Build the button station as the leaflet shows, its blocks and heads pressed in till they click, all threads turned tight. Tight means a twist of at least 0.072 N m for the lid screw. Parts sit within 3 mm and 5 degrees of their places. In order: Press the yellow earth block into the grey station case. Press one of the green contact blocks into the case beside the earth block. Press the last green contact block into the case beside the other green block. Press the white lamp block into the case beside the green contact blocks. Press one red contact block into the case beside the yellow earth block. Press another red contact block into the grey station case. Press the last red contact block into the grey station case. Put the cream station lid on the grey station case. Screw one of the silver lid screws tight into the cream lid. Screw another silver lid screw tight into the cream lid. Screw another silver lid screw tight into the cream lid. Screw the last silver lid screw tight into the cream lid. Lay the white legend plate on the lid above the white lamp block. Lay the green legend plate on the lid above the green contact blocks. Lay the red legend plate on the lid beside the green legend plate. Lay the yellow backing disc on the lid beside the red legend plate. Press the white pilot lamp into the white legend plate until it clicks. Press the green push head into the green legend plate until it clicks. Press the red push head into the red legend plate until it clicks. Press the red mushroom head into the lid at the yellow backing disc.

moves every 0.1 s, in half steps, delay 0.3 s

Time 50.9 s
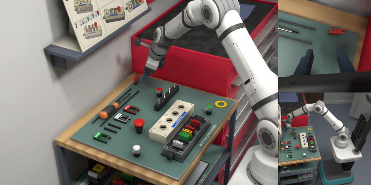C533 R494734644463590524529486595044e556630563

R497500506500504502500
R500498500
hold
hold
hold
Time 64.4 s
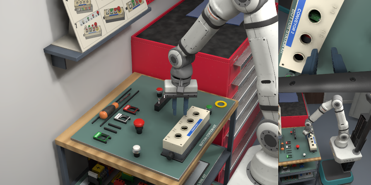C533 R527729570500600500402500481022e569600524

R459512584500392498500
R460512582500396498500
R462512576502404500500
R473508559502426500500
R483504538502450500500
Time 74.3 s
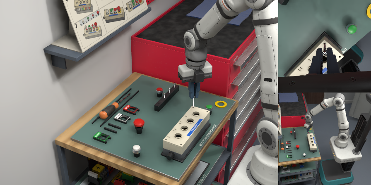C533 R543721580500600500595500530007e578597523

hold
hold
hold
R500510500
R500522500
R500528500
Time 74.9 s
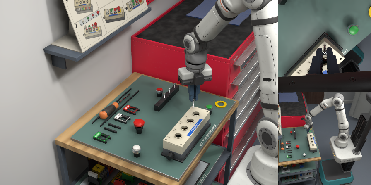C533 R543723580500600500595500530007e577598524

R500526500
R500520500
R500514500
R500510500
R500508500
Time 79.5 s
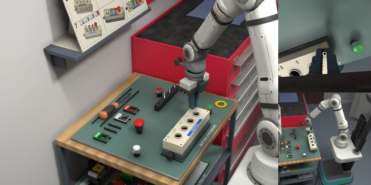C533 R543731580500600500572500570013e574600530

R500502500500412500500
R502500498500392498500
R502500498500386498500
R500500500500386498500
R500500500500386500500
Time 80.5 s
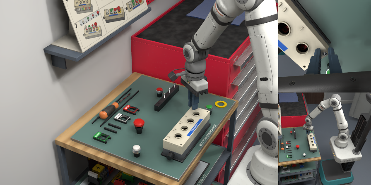C533 R543731580500600500437500578013e574600530

R502498500500386498500
R500500500500386498500
R500500500500388500500
R500500500500388500500
R500498500500386498500
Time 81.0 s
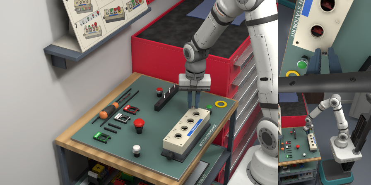C533 R543731580500600500401500485013e574600530

R500498500500386498500
R500500500500386500500
R500500500500388500500
R500500500500388498500
R500498500500386498500
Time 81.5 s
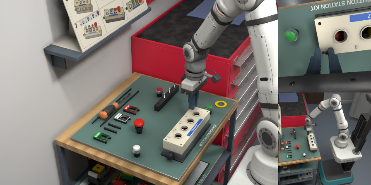C533 R543731580500600500464500407013e574600530

R500498500500386500500
R500498500500388500500
R500500500500388500500
R500500500500386500500
R500500500500386500500
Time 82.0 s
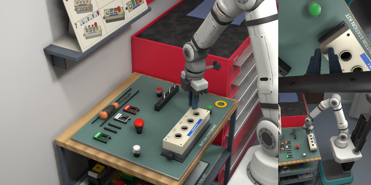C533 R543731580500600500562500422013e574600529

R500498500502388498500
R500498500502394498486
R500500500500432500500
hold
hold
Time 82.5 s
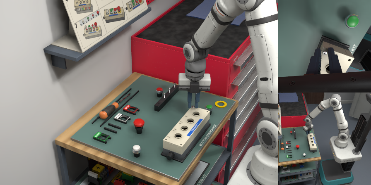C533 R543730580500600500599500513013e574600529

R500500500500508500500
R500500500500546500500
R500500500500590500500
R500500500500610502500
R500500500500612502500
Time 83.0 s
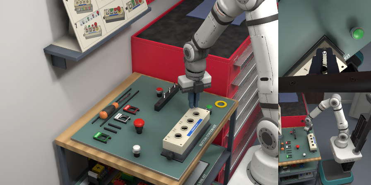C533 R543730580500600500596500528007e574600529

R500500500500612500500
R500500500500614500500
R500500500500614502500
R500500500500614502500
R500500500500612502500
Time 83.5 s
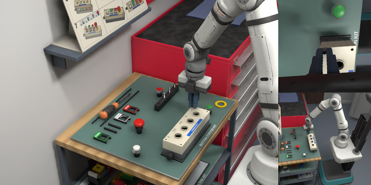C533 R543730580500600500575500434007e574600529

R500500500500612500500
R500500500500614500500
R500500500500614502500
R500500500500614502500
R500500500500612502500
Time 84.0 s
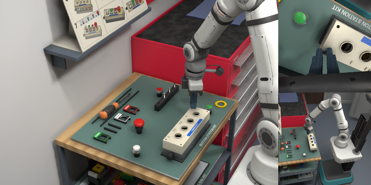C533 R543730580501600500481500402007e574600529

R500500500500612502500
R500500500500614502500
R500500500500614502500
R500500500500614502500
R500500500500614502500
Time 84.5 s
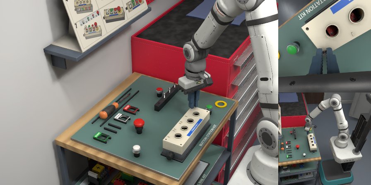C533 R543731580500600500406500467007e574600529

R500500500500612502500
R500500500500612502500
R500500500500614502500
R500500500500614500500
R500500500500612500500
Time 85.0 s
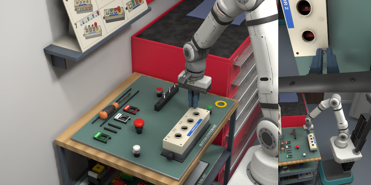C533 R543731580500600500424500565007e574600529

R500500500500612502500
R500500500500614502500
R500500500500614500500
R500500500500606500500
R500500500500566500500
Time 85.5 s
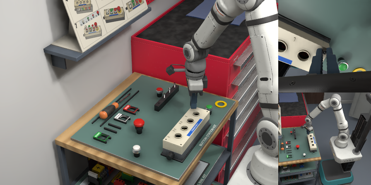C533 R543731580500600500518500598007e574600529

R500500500500524500500
hold
hold
R500500500500500500510
R500500500500500500507
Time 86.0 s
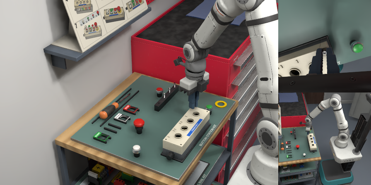C533 R543731580500600500572500570007e574600529

hold
hold
R500502500500492500500
R500500500500454500500
R500500500500412500500
R500498500500392500500
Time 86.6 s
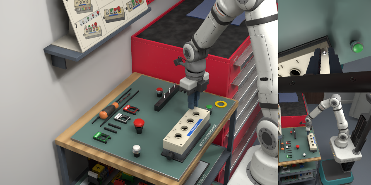C533 R543731580500600500570500571014e574600530

R500500500500388500500
R500500500500386500500
R500500500500386498500
R500500500500388498500
R500500500500388500500
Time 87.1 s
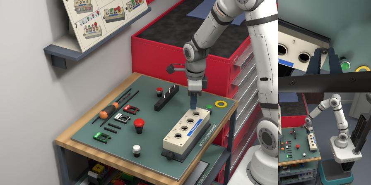C533 R543731580500600500484500599014e574600530

R500500500500386500500
R500498500500386500500
R500498500500386498500
R500500500500388498500
R500500500500388500500
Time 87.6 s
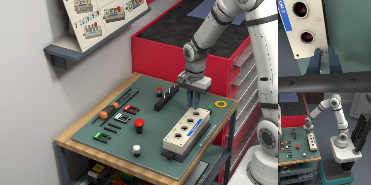C533 R543731580500600500407500536014e574600529

R500500500500386500500
R502500500500386498500
R500500500500386498500
R500500500500388498500
R500500500500388500500
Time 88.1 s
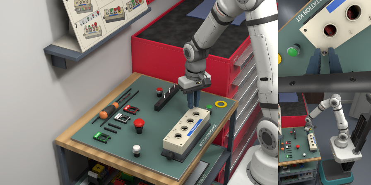C533 R543731580500600500422500438014e574600529

R500500500500386500500
R500500500500386498500
R500500500500388498500
R500498500500388500500
R500498500500386500500
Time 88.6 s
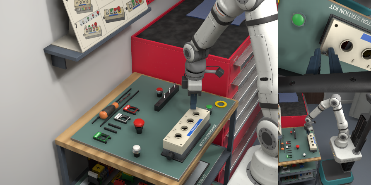C533 R543731580500600500515500401014e574600530

R500500500500386500500
R500500500500386498500
R500500500500388498500
R500500500500388500500
R500500500500394500486
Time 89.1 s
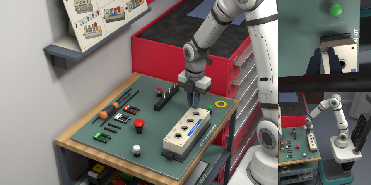C533 R543731580500600500593500463014e574600530

R502500500500432500500
hold
hold
R500500500500508500500
R500500500500546500500
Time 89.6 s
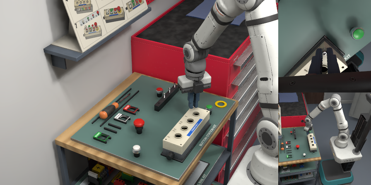C533 R543731580500600500594500533008e574600530

R500500500500588500500
R500500500500610502500
R500500500500612502500
R500500500500612502500
R498500500500614500500
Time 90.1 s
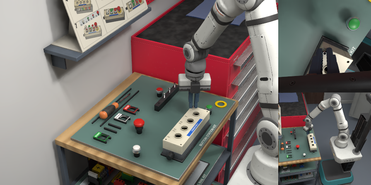C533 R543731580500600500598500480007e574600530

R498500500500614500500
R498500500500614502500
R498500500502612502500
R498500500500612502500
R498500500500614502500
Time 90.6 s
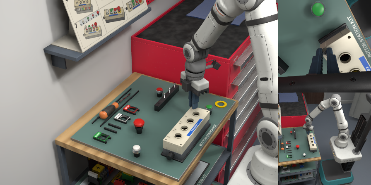C533 R543731580500600500532500405007e574600530

R498500500500614502500
R498500500500612502500
R498500502500612502500
R498500502500614502500
R500500502500614502500
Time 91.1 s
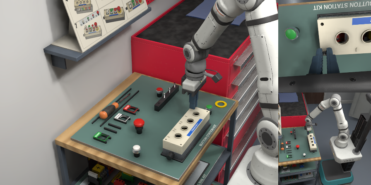C533 R543731580500600500434500425007e574600529

R500500502500614502500
R500500502500612502500
R500500502502612502500
R500500502502614502500
R500500502500614502500
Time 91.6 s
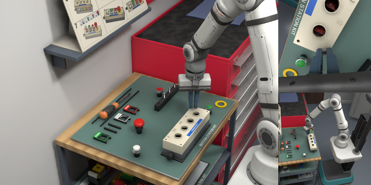C533 R543731580501600500402501519007e574600530

R500500502500614502500
R500500502500614500500
R500498500500612500500
R500498500500612500500
R500500500500614502500
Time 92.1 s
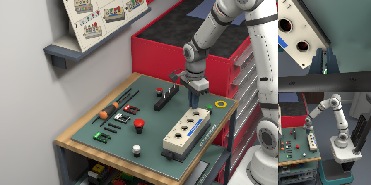C533 R543731580500600500467500595007e574600530

R500500500502614502500
R500498500500606500500
R500498500500566500500
R500498500500524500500
hold
